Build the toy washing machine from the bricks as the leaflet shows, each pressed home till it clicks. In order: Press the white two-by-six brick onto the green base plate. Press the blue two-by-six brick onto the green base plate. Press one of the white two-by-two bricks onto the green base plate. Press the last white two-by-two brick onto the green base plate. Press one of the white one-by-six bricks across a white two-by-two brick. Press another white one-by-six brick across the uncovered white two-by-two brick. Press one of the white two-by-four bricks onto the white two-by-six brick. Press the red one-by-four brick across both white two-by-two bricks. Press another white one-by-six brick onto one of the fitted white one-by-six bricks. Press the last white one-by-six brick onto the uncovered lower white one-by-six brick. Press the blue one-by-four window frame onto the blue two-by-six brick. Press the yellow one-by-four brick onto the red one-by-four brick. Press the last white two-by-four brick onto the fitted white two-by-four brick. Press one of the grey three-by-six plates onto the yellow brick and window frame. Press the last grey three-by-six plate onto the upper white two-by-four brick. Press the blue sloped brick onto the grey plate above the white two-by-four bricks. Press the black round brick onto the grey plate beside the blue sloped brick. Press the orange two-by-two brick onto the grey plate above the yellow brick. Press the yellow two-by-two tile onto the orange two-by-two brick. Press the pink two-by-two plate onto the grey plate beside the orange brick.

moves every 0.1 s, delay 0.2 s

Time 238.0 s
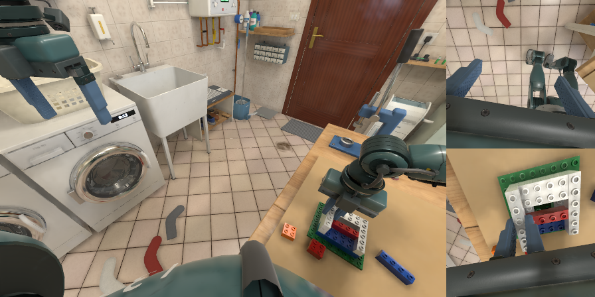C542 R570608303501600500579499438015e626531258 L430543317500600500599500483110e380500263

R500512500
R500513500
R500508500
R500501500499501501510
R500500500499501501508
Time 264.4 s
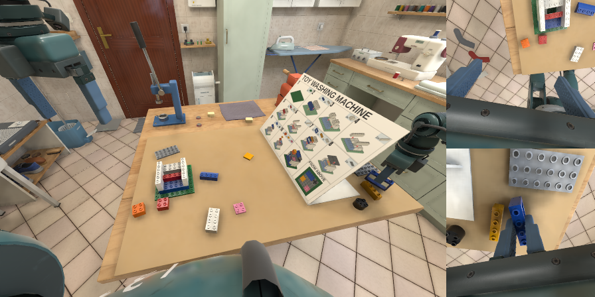C542 R629611336500600500584500555015e623539263 L430542317500600500599500483110e380500262

R493446490
R492447488e503481487
R491447488e501480489
R491447487e500481491
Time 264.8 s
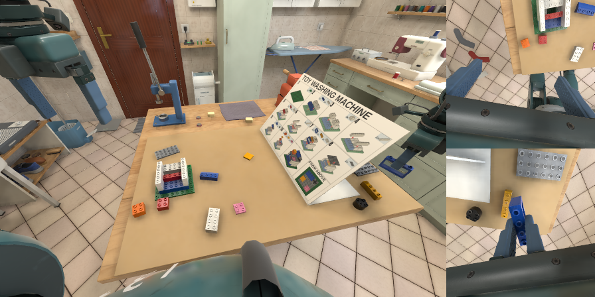C542 R627590333500600500584500555015e626531258 L430542317500600500599500483110e380500263

R491447487
R491447487
R490447487
R486449488499499500500
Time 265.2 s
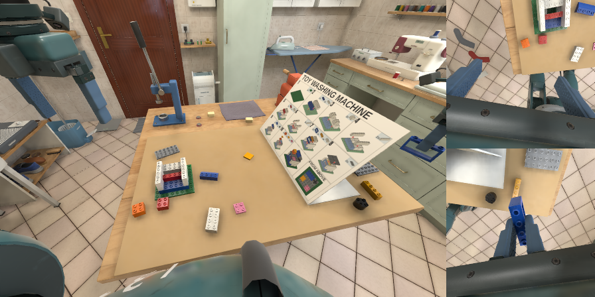C542 R624567328500600500584500555015e626523253 L430542317500600500599500483110e380500263

R481450488499497500500e493479499
R473456490500495500500e491474498
R462466493500493501500e489472498
R454483497500491501500e489478503
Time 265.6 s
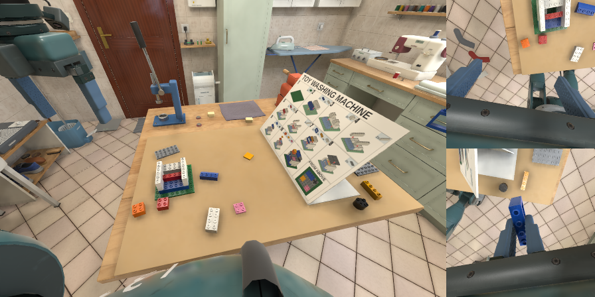C542 R618545323500600499583500556015e624516252 L430542317500600500599500483110e380500263

R450501502500491500500
R450517506500491500500
R452526509500491501500
R456532510500491501500
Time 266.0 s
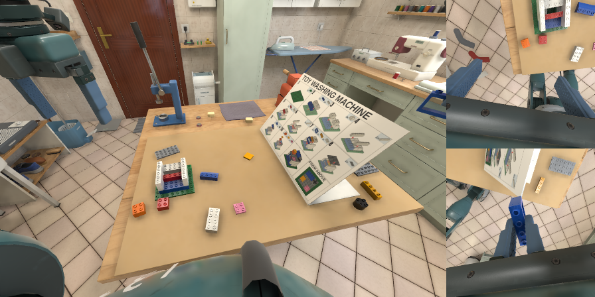C542 R600537321500600500576500565015e620507253 L430542317500600500599500483110e380500263

R458535511500491500500
R460537511500491500500e490503520
R460537511501491501500e488503521
R461537511501492501500e488509524
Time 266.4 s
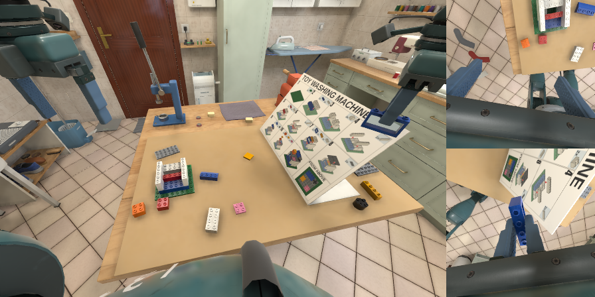C542 R581550325501600499566500575015e617509260 L430542317500600500599500483110e380500263

R461538511500492500500
R461538511500491500500
R461537511501491500500
R461537511501491501500
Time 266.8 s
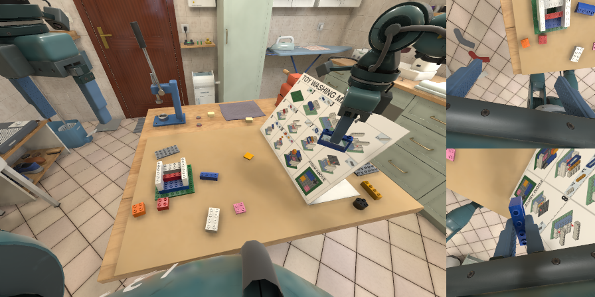C542 R564566329500600499557500582015e611512271 L430542317500600500599500483110e380500263

R461537511500491501500
R461537511500491500500
R460537511501491500500
R464534510501492500500
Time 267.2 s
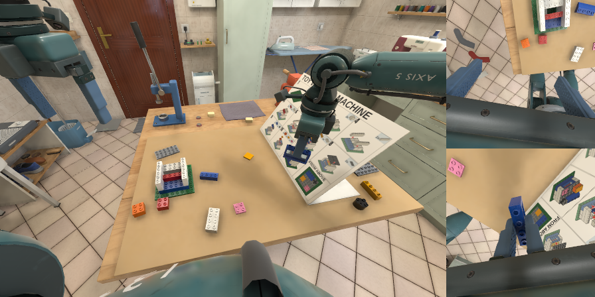C542 R547582334500600499545501589015e602517282 L430542317500600500599500483110e380500263

R471528508500494500500
R481518505500496501500
R491508502
hold
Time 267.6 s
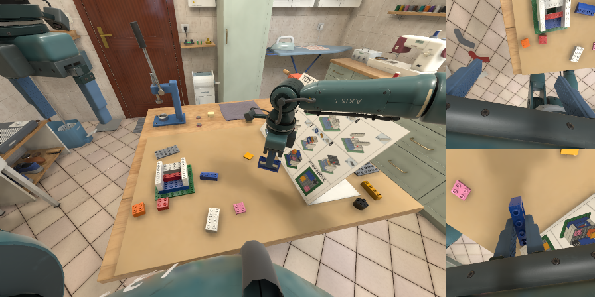C542 R533596337501600500534500594015e590524292 L430542317500600500599500483110e380500263

hold
hold
B500500504
B500500517
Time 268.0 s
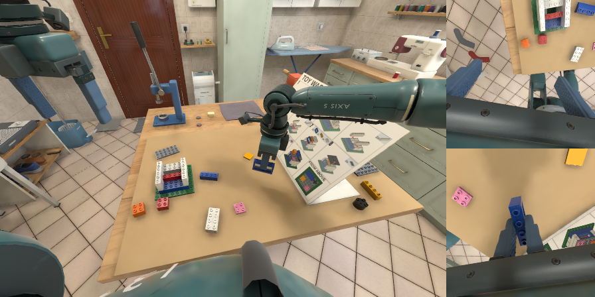C542 R530598338500600500533500594015e589526293 L430542317500600500599500483110e380500263

B499500534
B498500550
B497500561
B497501567
